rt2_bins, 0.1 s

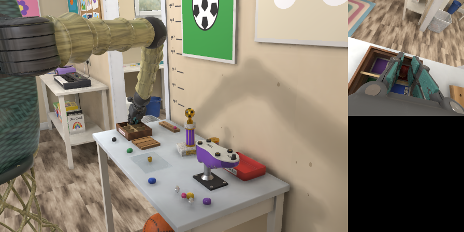R 952 142 806, 38 57 -73, 84 -55 0, 21. Base. Camera -407 -877 1344, 84 46 -29, 48 -88 -3

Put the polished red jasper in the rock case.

0 128 128 127 128 128 128 183 128 128 128
